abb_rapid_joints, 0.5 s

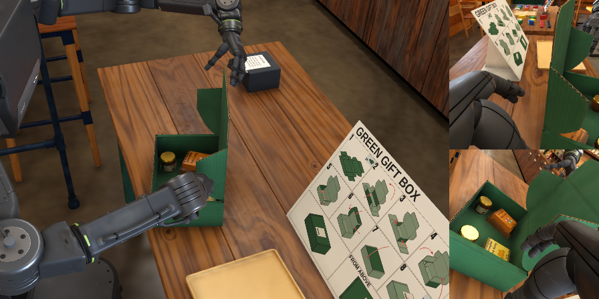R joints 53 62 -61 101 112 -56 -56, 481 -196 933, 2 20 -98, 21 96 20, 69, tips 12 -1 105, 20 81 105, 5 80 105, -8 34 56, -18 33 50. L joints 71 47 -68 65 126 -77 -24, 557 211 997, -48 -43 -77, -67 74 0, 81, tips 12 11 103, 20 -90 104, 5 -90 105, -9 -34 55, -18 -33 50. Torso joints 731. Base. Camera 498 -998 1759, 5 76 -64, 100 -4 3
T_ROB_R: MoveAbsJ [53.2,62.3,-61.3,101.0,112.2,-56.2,-55.7], vmax, fine, tool0;
T_ROB_R: g_MoveTo 69.0;
T_ROB_R: Set_thumb [12.3,-1.2,105.4];
T_ROB_R: Set_index [19.8,80.8,105.1];
T_ROB_R: Set_middle [5.3,80.0,105.0];
T_ROB_R: Set_ring [-8.1,33.6,55.6];
T_ROB_R: Set_little [-18.2,33.1,50.5];
T_ROB_L: MoveAbsJ [71.1,46.7,-68.2,64.6,125.9,-77.5,-24.0], vmax, fine, tool0;
T_ROB_L: g_MoveTo 80.6;
T_ROB_L: Set_thumb [12.2,10.9,103.1];
T_ROB_L: Set_index [19.6,-89.5,104.2];
T_ROB_L: Set_middle [5.2,-89.7,105.1];
T_ROB_L: Set_ring [-8.8,-33.6,55.4];
T_ROB_L: Set_little [-18.2,-32.9,50.2];
Set_torso [731.0];
Set_base [0.0,0.0,0.0];

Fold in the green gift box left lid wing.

T_ROB_R: MoveAbsJ [53.0,53.4,-60.0,94.6,115.4,-57.3,-62.5], vmax, fine, tool0;
T_ROB_R: g_MoveTo 64.2;
T_ROB_R: Set_thumb [12.2,-1.0,105.0];
T_ROB_R: Set_index [19.8,76.8,105.2];
T_ROB_R: Set_middle [5.3,76.9,105.0];
T_ROB_R: Set_ring [-9.1,33.6,55.6];
T_ROB_R: Set_little [-17.2,33.1,50.5];
T_ROB_L: MoveAbsJ [71.0,46.8,-68.1,64.7,125.9,-77.4,-24.0], vmax, fine, tool0;
T_ROB_L: Set_thumb [12.3,10.9,103.2];
T_ROB_L: Set_index [20.0,-89.2,103.8];
T_ROB_L: Set_middle [5.4,-89.7,105.4];
T_ROB_L: Set_ring [-8.9,-33.5,56.2];
T_ROB_L: Set_little [-17.8,-32.3,50.2];
Set_base [0.1,0.0,0.0];
